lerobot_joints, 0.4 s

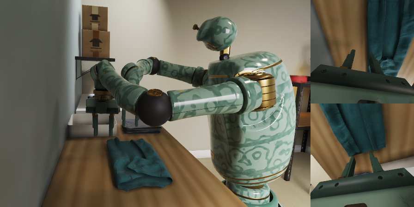R joints 120 21 -101 101 -110 98 -51, 513 -49 91, 1 1 -100, 99 16 1, 42. L joints 97 22 -69 83 128 -135 17, 596 110 94, -1 1 -100, -100 3 1, 42. Torso joints 161. Base. Camera 448 906 337, -4 -99 -16, -100 3 5
{"right_j1.pos": 120.0, "right_j2.pos": 20.7, "right_j3.pos": -100.6, "right_j4.pos": 101.0, "right_j5.pos": -110.1, "right_j6.pos": 97.6, "right_j7.pos": -50.6, "right_grip.pos": 39, "left_j1.pos": 97.2, "left_j2.pos": 21.5, "left_j3.pos": -68.9, "left_j4.pos": 83.4, "left_j5.pos": 128.1, "left_j6.pos": -134.8, "left_j7.pos": 16.8, "left_grip.pos": 38, "t1.pos": 160.5, "forward.pos": 0.0, "left.pos": 0.0, "turn_left.pos": 0.0}

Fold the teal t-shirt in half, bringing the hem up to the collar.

{"right_j1.pos": 118.7, "right_j2.pos": 23.0, "right_j3.pos": -98.7, "right_j4.pos": 105.5, "right_j5.pos": -112.5, "right_j6.pos": 97.4, "right_j7.pos": -34.3, "right_grip.pos": 39, "left_j1.pos": 96.4, "left_j2.pos": 18.2, "left_j3.pos": -67.0, "left_j4.pos": 80.1, "left_j5.pos": 127.4, "left_j6.pos": -136.4, "left_j7.pos": 8.2, "left_grip.pos": 38, "t1.pos": 160.5, "forward.pos": 0.0, "left.pos": 0.0, "turn_left.pos": 0.0}
